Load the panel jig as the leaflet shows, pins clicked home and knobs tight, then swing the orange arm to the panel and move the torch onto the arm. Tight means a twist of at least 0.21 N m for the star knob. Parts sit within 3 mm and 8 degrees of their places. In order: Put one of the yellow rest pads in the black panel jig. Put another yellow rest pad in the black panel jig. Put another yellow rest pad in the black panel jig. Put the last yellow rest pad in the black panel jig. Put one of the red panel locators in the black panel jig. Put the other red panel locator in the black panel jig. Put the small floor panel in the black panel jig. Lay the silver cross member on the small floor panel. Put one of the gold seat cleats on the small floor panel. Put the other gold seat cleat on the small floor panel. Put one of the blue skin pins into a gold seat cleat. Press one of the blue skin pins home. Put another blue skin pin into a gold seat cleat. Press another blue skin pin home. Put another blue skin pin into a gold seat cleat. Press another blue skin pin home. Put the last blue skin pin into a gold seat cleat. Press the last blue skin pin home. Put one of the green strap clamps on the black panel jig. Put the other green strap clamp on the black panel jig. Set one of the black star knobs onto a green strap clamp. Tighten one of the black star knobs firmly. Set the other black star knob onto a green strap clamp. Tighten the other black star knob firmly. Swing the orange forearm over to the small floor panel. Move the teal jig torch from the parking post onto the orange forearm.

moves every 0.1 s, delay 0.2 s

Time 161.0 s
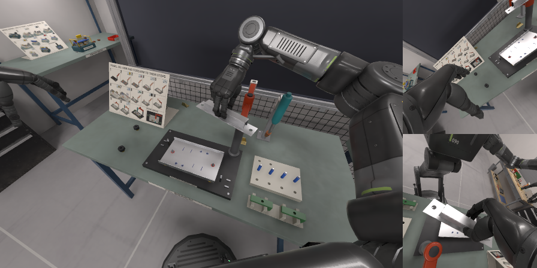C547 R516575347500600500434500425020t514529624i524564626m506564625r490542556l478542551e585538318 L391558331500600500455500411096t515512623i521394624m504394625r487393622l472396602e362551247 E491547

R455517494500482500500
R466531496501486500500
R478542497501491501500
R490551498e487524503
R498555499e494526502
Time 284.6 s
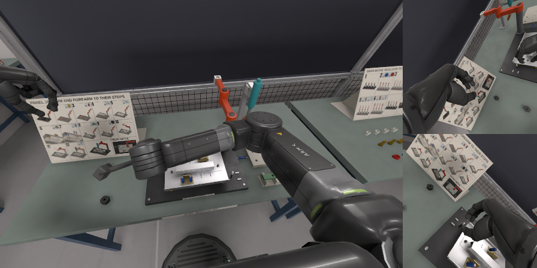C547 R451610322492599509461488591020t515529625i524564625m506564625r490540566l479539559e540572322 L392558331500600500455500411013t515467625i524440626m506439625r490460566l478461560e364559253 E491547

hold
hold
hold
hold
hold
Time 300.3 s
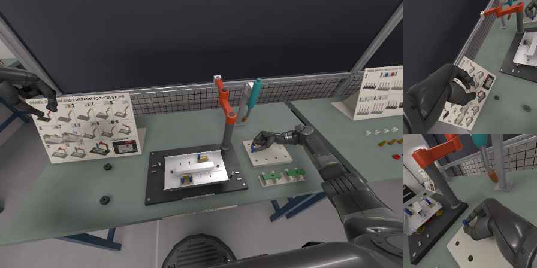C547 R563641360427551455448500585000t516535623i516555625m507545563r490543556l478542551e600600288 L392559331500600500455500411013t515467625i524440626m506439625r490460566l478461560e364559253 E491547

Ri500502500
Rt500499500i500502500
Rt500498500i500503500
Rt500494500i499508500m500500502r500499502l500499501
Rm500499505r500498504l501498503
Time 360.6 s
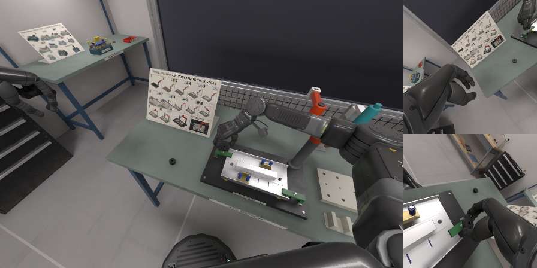C547 R524626350500600500401500485023t514528624i523565625m506566626r490543556l478542551e603569305 L392559331500600500455500410013t515467625i524440626m506439625r490460566l478461560e364559253 E491547

R501502498
R501503499500500501500
R501505499
R500505499
R500504499
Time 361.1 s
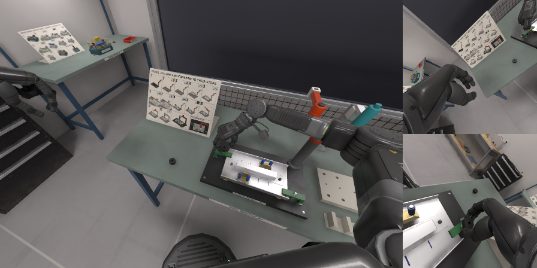C547 R524628350497600501401498485023t514528624i523565625m506566626r490543556l478542551e604570304 L392559331500600500455500411013t515467625i524440626m506439625r490460566l478461560e364559253 E491547

R501503499
R501504499
R501503499
hold
hold
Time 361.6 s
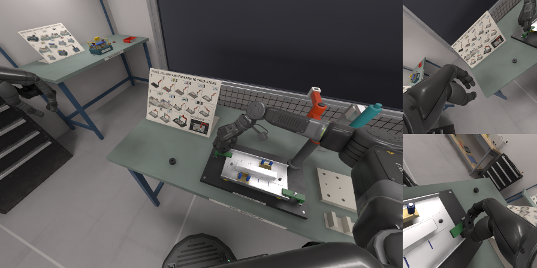C547 R524630350497600501401497485023t514528624i523565625m506566625r490543556l478542551e604571304 L392559331500600500455500411013t515467625i524440626m506439625r490460566l478461560e364559253 E491547

hold
R501502499499518500500t500525492i499489497m500486495
R501502499499536500500t502534486i498484495m499482492
R502502499499542500500t503535486m499481492
R502502499499541501500t504535485m499481491
R501502499499540501500m500480491e510504488
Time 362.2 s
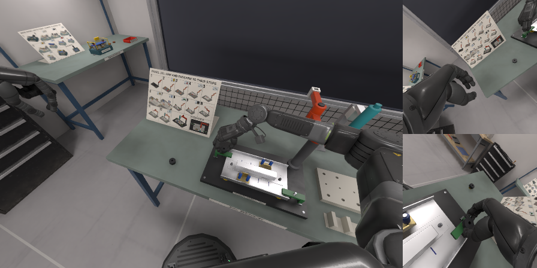C547 R524630350498600501400498508022t513528624i524565625m506566625r490543556l478542551e607570301 L392559331500600500455500411013t515467625i524440626m506439625r490460566l478461560e365559253 E491547

R501502499499540501500e505520487
R501502499499541500500e499529489
R502502500499544500500
R502502500499540501500t503522493i499490497m499487495
R502501500500525501500t501504499i500498499m500497499
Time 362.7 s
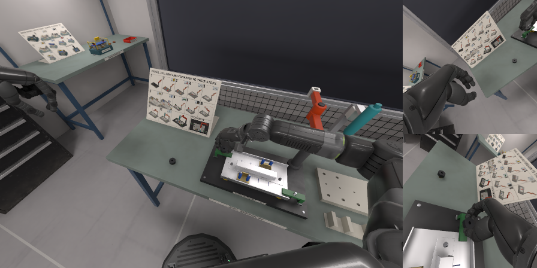C547 R524630350498600501429498571022t512529624i524565625m507566625r490543556l478542551e611575295 L392559331500600500455500411013t515467625i524440626m506439625r490460566l478461560e364559253 E491547

Rt500499500i500501500m500501500
Rt500499500i499502500m500501500
Rt500499500i499502500m500501500
Rt500498500i499502500m500502500
Rt501492500i500507500m500507500r500499502l500499502
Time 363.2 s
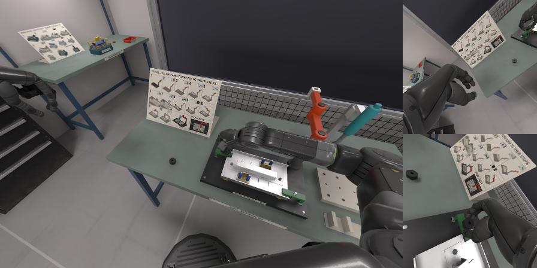C547 R524630350497600501459498591026t512526624i524566625m507568626r490543556l478542551e608580295 L392559331500600500455500411013t515467625i524440626m506439625r490460566l478461560e365559253 E491547

Rt502490500i500511500m499509499r500499504l500498503
Rt502493500m499506499r500497505l501498506
Ri500503500m499502500r500499506l500500504
R500499501t501500500i500499500r500500504l500500503
R498497506r500500504l500500502
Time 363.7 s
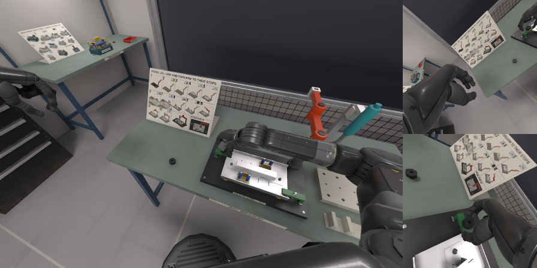C547 R524630350497600501460498591045t514517624i524577625m507577625r490541560l478540555e608580295 L392559331500600500455500411013t515467625i524440626m506439625r490460566l478461560e364559253 E491547

R494495508r500500502
R490496506r500500502
R488498504l501500501
R487499507500500500500r500500501
R489499512t502506500l501499501
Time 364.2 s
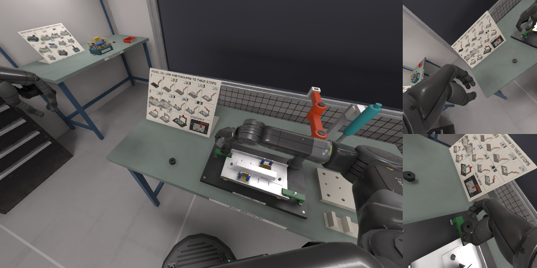C547 R522630353497600501460498591047t514515624i524577625m506577625r490540565l478540558e606581297 L392559331500600500455500410013t515467625i524440626m506439625r490460566l478461560e364559253 E491547

R493499516t502509500
R498498518t500513500
R505499518t497515499
R512500514t494511499
R517500508t492507499
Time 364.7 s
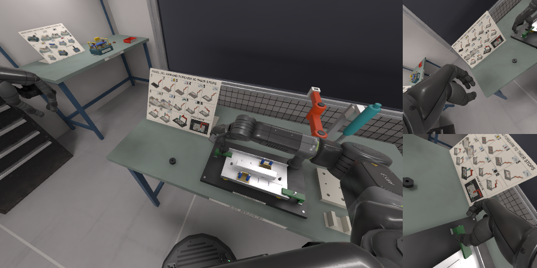C547 R517629358497600500460498591049t521513625i524577625m506577625r490540566l479539560e601582302 L392559331500600500455500410013t515467625i524440626m506439625r490460566l478461560e365559254 E491547

R518500499t492501500
R516500491t495497500
R512500486t496494500
R507500483t499492501
R501500482t501491501
